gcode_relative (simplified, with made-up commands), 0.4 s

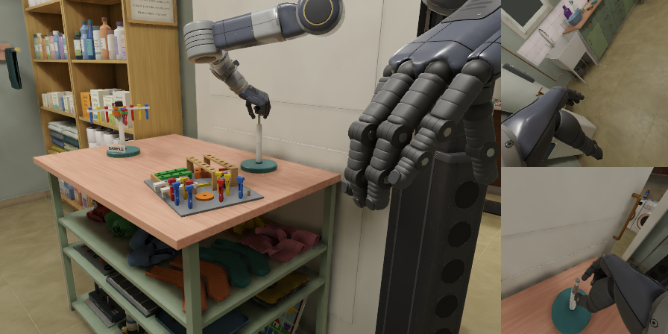R 83 -685 1011, -19 -42 -89, -93 38 2, 16, tips 15 25 124, 15 68 125, 7 43 74, -10 40 65, -22 40 59. L 284 405 1129, 0 0 -100, -100 0 0, 96, tips 15 12 123, 21 -106 124, 4 -106 125, -13 -107 122, -28 -104 102. Base. Camera 486 626 1215, -26 -92 -28, -96 27 0

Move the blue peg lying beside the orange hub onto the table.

T1 G91 G1 X0.4 Y0.1 Z13.1 A0.0 B0.0 C0.0 S15.6
T1 M100 (little) 0.9 -1.0 1.2
T2 G91 G1 X-0.1 Y0.0 Z0.0
